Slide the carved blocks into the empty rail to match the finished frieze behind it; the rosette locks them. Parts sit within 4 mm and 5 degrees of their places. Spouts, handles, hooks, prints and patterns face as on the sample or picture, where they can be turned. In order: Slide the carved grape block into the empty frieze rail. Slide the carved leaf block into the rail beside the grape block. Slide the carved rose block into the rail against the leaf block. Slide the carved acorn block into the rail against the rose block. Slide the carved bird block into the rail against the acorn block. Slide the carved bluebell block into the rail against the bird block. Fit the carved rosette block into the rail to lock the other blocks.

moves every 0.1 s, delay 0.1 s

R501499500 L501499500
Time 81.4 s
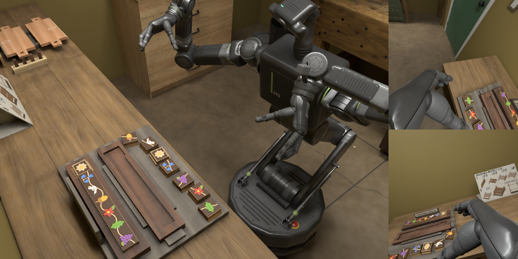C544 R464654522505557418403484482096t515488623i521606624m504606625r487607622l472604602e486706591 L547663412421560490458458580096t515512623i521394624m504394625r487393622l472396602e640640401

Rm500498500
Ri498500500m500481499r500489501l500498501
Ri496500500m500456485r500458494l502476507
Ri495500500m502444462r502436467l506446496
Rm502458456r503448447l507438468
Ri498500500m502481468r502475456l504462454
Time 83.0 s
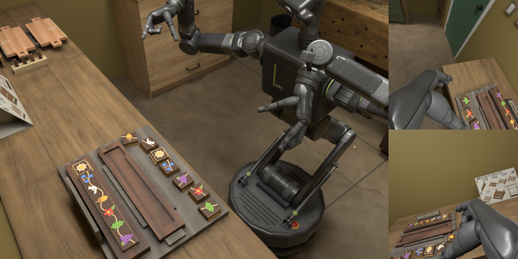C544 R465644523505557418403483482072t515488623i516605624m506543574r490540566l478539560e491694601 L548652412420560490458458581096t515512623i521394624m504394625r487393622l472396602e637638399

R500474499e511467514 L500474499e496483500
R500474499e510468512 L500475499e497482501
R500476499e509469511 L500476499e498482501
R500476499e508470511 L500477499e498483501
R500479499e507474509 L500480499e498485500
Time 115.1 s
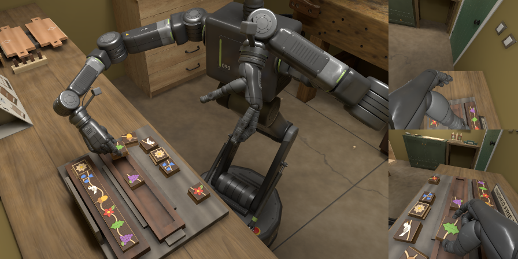C544 R425711450544587523548498413032t515515624i515579626m506545563r490543556l478542551e418660532 L511626390424560474443458570096t515512623i521394624m504394625r487393622l472396602e597620395

R488504509502490499500
hold
hold
hold
hold
hold
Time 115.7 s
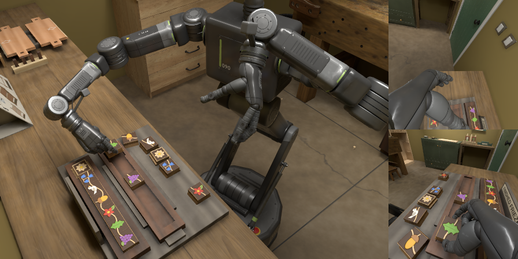C544 R421712454542586530558499419032t515515624i515579626m506545563r490543556l478542551e420661524 L512626391424560474443458570096t515512623i521394624m504394625r487393622l472396602e597620395

R501499500
R501499499
hold
R501499500
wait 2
R501503501500499500500
R501508501500498500500
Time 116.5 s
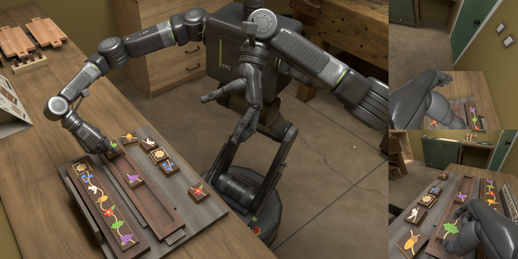C544 R421713453542586530558499419032t515515624i515579626m506545563r490543556l478542551e420661523 L512626390424560474443458570096t515512623i521394624m504394625r487393622l472396602e597620395

R501512501
R500512501
R500510500
R501508500
R501507500t499518497
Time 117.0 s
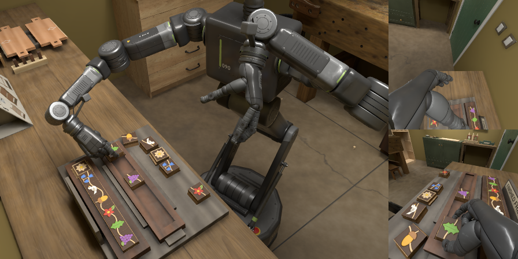C544 R421717453542586530560499420032t516515624i515579626m506545563r490543556l478542551e421664521 L512626390424560474443458570096t515512623i521394624m504394625r487393622l472396602e597620395

R502506500
R502504499
R504503497
R507499491e502497494
R512499486
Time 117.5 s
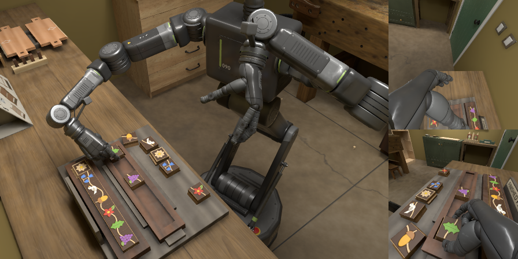C544 R422720452541586531560500420032t515515624i515579626m506545563r490543556l478542551e422664520 L512626390424560474443458570096t515512623i521394624m504394625r487393622l472396602e597620395

R516499480
R518499478
R518499477
R517499477
R515498481
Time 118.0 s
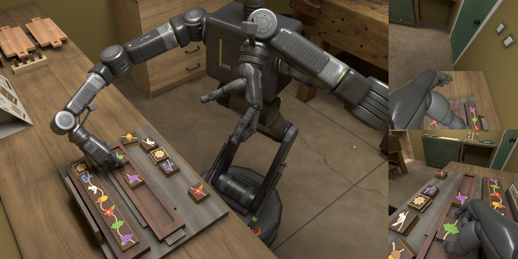C544 R428720444541586531560500420033t514512624i515577625m506545563r490543556l478542551e424665514 L512626391424560474443458570096t515512623i521394624m504394625r487393622l472396602e597620395

R510498488i502487498
R505498495
hold
hold
hold
